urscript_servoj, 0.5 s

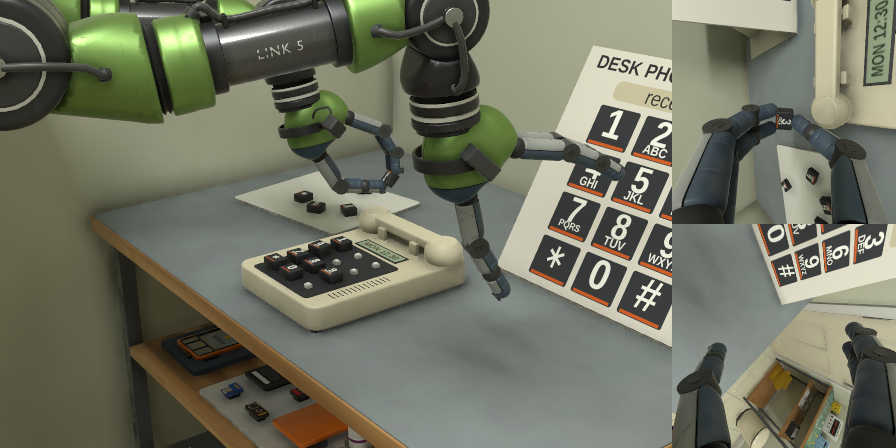R joints 10 -6 104 0 -91 0, 534 -300 1012, 72 -12 -68, 67 -12 73, 126, tips 0 -75 146, 12 74 147, -12 74 147. L joints -12 -2 87 7 -76 3, 558 103 943, 74 -19 -64, -66 -1 -75, 14, tips 0 16 145, 12 -15 146, -12 -15 147. Torso joints 838. Base. Camera 23 -1002 1339, 36 86 -35, 92 -40 -3
servoj([0.1736, -0.1023, 1.8226, 0.0038, -1.5961, 0.0015]) # right
rq_move(0) # right
set_thumb([0.000, -0.075, 0.146]) # right
set_index([0.012, 0.074, 0.147]) # right
set_middle([-0.012, 0.074, 0.147]) # right
servoj([-0.2070, -0.0313, 1.5267, 0.1204, -1.3202, 0.0585]) # left
rq_move(226) # left
set_thumb([0.000, 0.016, 0.145]) # left
set_index([0.012, -0.015, 0.146]) # left
set_middle([-0.012, -0.015, 0.147]) # left
set_torso([0.838])
set_base([0.000, 0.000, 0.0000])

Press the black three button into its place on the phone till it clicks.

servoj([-0.5155, -0.0260, 1.5242, -0.5546, -1.3807, -0.4754]) # left
rq_move(255) # left
set_thumb([0.000, 0.008, 0.142]) # left
set_index([0.012, -0.009, 0.144]) # left
set_middle([-0.012, -0.009, 0.145]) # left
set_base([0.000, 0.000, 0.0001])
